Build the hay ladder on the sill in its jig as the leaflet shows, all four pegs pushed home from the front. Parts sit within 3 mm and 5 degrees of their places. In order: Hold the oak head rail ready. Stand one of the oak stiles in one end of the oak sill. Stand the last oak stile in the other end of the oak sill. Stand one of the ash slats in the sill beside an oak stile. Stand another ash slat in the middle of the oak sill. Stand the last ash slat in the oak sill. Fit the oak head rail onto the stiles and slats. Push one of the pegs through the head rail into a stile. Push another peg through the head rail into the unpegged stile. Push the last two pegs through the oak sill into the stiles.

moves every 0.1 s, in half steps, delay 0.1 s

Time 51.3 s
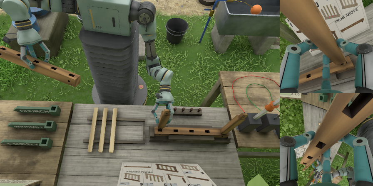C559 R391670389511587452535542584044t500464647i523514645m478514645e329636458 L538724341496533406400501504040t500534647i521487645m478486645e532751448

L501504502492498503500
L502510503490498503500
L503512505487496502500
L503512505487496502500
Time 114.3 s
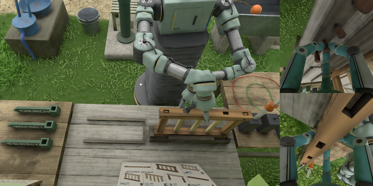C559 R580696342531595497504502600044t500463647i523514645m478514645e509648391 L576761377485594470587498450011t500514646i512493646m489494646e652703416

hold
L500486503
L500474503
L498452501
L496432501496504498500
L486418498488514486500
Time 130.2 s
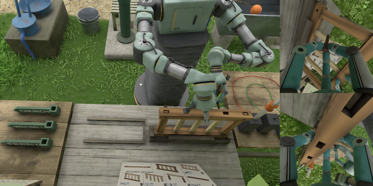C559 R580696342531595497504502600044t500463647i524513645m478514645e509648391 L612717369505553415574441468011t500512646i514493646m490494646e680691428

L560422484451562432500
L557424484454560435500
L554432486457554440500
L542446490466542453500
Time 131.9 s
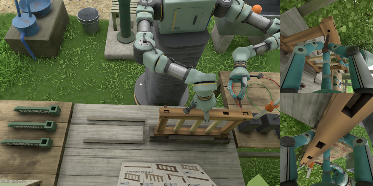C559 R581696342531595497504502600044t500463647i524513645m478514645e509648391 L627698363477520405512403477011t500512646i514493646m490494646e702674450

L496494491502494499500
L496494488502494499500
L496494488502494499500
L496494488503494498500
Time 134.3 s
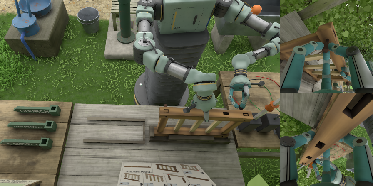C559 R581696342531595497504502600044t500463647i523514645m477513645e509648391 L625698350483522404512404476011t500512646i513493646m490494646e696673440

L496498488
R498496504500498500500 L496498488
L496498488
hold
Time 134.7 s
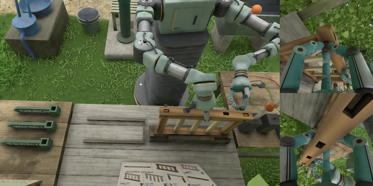C559 R580696342531595497504502600044t500463647i523514645m477513645e509648391 L625698347483522404512404476010t500512646i514493646m490494646e695673439

hold
hold
hold
R500498503t500511497i498495499m501496499 Lt501494497i491505495m508504496
Rt500501500i500499500m500499500 Lt500499500i499501500m501500500
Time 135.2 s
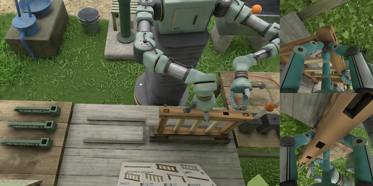C559 R580696342531595497504502600044t500463647i523514645m477513645e509648391 L625698346483522404512404476011t500512646i514493646m490494646e695673439

Rt500499500i501501500m499501500 Lt500501500i501499500m499499500
Rt500498500i503501500m497501500 Lt500502500i502499500m498499500
Rt500497500i504502500m496502500 Lt500503499i502498499m497498499
Rt500494500i510505501m490505501 Lt500508500i505496500m492496500
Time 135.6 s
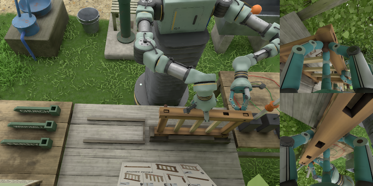C559 R581696342531595497504502600049t500460647i524515645m476514645e510648390 L625698346483522404512404476015t500515646i516492646m488493646e695673439

Rt500491499i512507501m487507501 Lt500512500i507495500m490495500
Rt500495499i511506501m489506501 Li504497501m492496501
Rt500501500 Lt500505501
Rt500503500m497502500 Lt500500501
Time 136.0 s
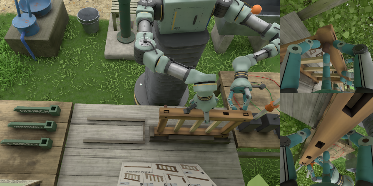C559 R581696342531595497504502600072t500452646i536521646m464521646e510648390 L625698346483522404512404476034t500526646i522488646m479488646e695673439

R497494502m498501500 L499496506
R497488502i501500500 L498494514t500499500
R498474504 L499494530
R498458504 L499492550501500502500e512494516
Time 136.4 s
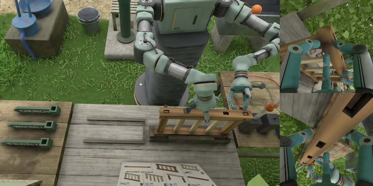C559 R581695342531595497504502600073t500455647i538522646m462522646e510648391 L625698347483522404512404476034t500526647i522488647m479488647e695673439

R494446509500502500500t500502500i498499500m502499500 L495494565503494508500
R487444516500504500500t500506499i492496499m508496499 L488504570509486516500
R474452533500510500500t500505500i496498500m504498500 L481522563516474530500
R457472550498516501500t500501500i500499500m500500501 L470542551525462546500
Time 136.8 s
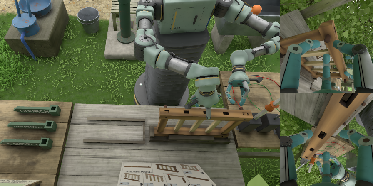C559 R580687343531595497505502600065t500459646i534520646m466520646e510644391 L625698357486524404518405474034t500525647i522488647m479488647e697673442

R441490566497520500500t500504500i496497500m504498500 L463556541533452560500
R431504579497524500500t500502500i498499500m502499500 L458562535536444568500
R427514584499526498500t500510500i491495500m509494500 L459564532538442571500e424570441
R431524586500530500500t500503500i497498500m503498500e403490532 L460566531540440570500e424564448
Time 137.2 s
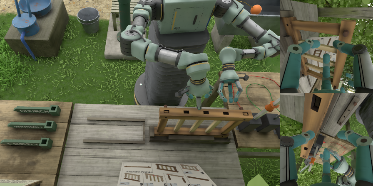C559 R571686353530595492517503599059t500462646i532518646m468519646e496640394 L620708364501539408555423468034t500525647i522488647m479488647e689683434

R439536580500532500500t500506499i492495498m508495498 L463566531540440570500e430556457
R451550572498534501500t500504500i496498500m504498500 L464566528539440568500e436550465
R460568561498538501500 L464566525537440567500
R470584551498540501500t500503501i498499501m502499501 L466566522539440565500
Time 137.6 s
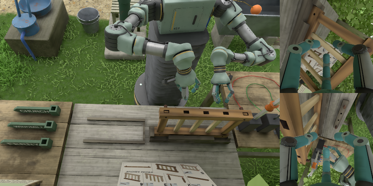C559 R561692366528595485535505594043t500469646i525514646m475515646e480639400 L614720369510561421589459479034t500525647i522488647m479488647e678693427

R478598545498544501500t500504501i497498501m503498501 L465568520541438564500
R485608540497546502500t500501500i499500500m501499500 L466568517542438566500
R489614537496546501500t500505498i493496498m507496498 L466568517542436566500
R493616532496546501500t500502500i499500500m501499500 L467566516542436566500
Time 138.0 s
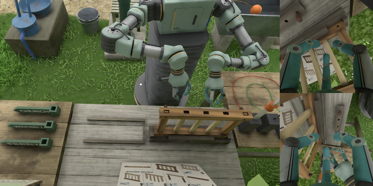C559 R557711373521595476560507580036t500473646i522513646m478513646e476644400 L607734372506583444599501512034t500525647i522488647m479488647e670700424

R499614530497544500500 L470566516541438564500
R505610524497540500500i502501501m498501501 L472562515537442559500
R512604521497534500500 L476554512533452550500
R520596515498526501500 L483538510524464537500
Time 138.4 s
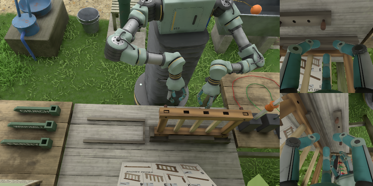C559 R556728376516594471575508566034t500474647i521513647m478512647e479651397 L602744375493592462587524544034t500525647i522488647m479488647e669705426

R527588510498520501500 L487524506515478524500
R530578504498516501500
R527564503498512501500
R518546502497508500500
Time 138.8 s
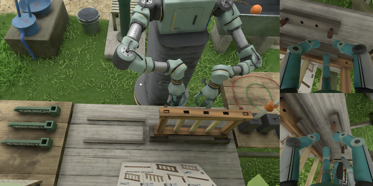C559 R561743377512594468582509556035t500474647i522513647m478512647e487661393 L600748376485594469576531557034t500525647i522488647m479488647e668709428

R512526504499506498500 L500496503500500500500
R506512501
L500496503
hold
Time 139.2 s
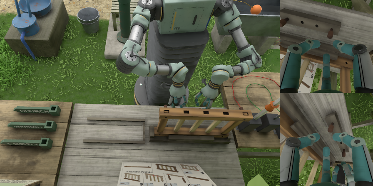C559 R563748377511594467584509553035t500474647i522513647m478512647e491666392 L600748376484594469576531557034t500525647i522488647m479488647e669709428

R500498503 L501498502
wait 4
L501498502
hold
hold
L500496503
hold
hold
R500516503 L498516504
R500536503501498502500 L499538506
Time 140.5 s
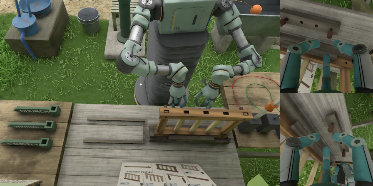C559 R563748377511594467584509553035t500474647i522513647m478512647e491667392 L601748376484594469576531557034t500525647i522488647m479488647e669709429

R498556504 L499556506e486544522
R500558503 L498558504
R500548503 L500548503
R500534503t500505500i497498500m504498500 L500534503t500495500i496502500m504502500
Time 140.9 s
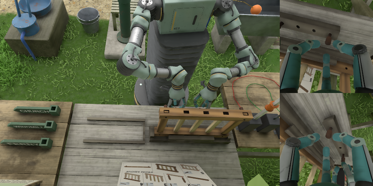C559 R563756378511594468584509554035t500474647i522513647m478512647e492672392 L600756376485594469576531557034t500525647i522488647m479488647e668714432

R500518503t500506500i496498500m505498500 L500518503i495503500
Rt500506500i496497500m505498500 Lt500495500m504503500
Rt500506500i496497500m505497500 Lt500495500i495503500m504503500
Rt500506500i496497500m505497500 Lt500495500i495503500m504503500
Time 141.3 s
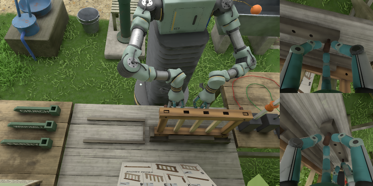C559 R563760378511594468584509554026t500480647i519511647m482511647e492676392 L600760376484594469576531557025t500521647i518490647m482490647e667717433

Rt500506500i495498500m505497500 Lt500495500i495503500m505502500
Rt500506500i495498500m505497500 Lt500495500i495503500m505502500
Rt500506500i495498500m505497500 Lt500495500i495503500m505502500
Rt500503498i496497498m505497497 Lt500497499i496502498m504502498
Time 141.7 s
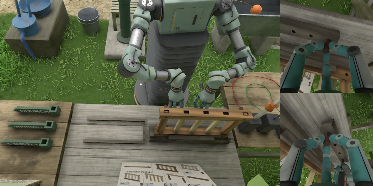C559 R563760378511594468584509554014t500487647i514508647m487508647e492676392 L600761376484594469576531557015t500515647i513493647m486492647e667717434

Rt500507495i490494494m511493493 Lt500493496i490506494m510506494
Rt500512493i484490490m516490489 Lt500488493i484509489m516509489
Rt500513493i484491490m516491490 Lt500487493i483509489m516510490
Lm516509490
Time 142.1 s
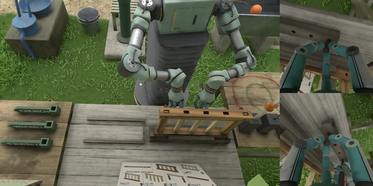C559 R563760378511594468584509554011t500488646i513507646m488506646e492676392 L600761376484594469576531557011t500513646i511494646m488493646e667717434

hold
hold
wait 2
R500498500
hold
